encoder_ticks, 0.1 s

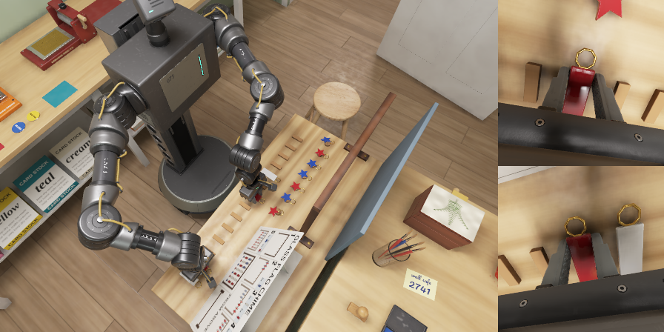R joints 98 51 -122 87 -63 7 -53, 527 -453 13, 0 1 -100, -1 -100 -1, 28. L joints 90 -21 -111 62 -70 -1 -5, 527 -117 15, 18 0 -98, 0 -100 0, 31. Torso joints 674. Base. Camera 767 -461 1143, -28 35 -90, 80 59 -2
3160,2628,655,3041,1326,2122,1441,28,3067,1812,786,2753,1250,2039,1987,31,674,0,0,2048

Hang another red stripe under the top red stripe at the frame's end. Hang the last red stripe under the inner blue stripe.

3162,2628,655,3043,1325,2119,1443,26,3069,1814,787,2761,1249,2033,1992,24,674,0,0,2048
